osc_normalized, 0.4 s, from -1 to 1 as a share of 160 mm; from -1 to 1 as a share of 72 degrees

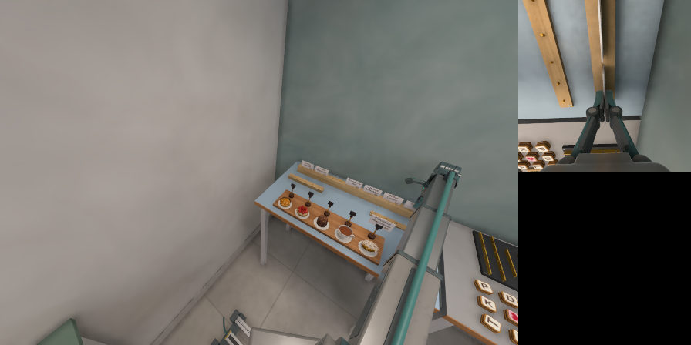R 753 -570 92, 0 0 -100, 86 -51 0, 0. Base. Camera 40 181 795, 78 10 -62, 13 -99 0

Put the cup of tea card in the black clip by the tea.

[0.000, 0.000, 0.126, 0.000, 0.000, 0.000, 1.00, 0.000, 0.000, 0.000]
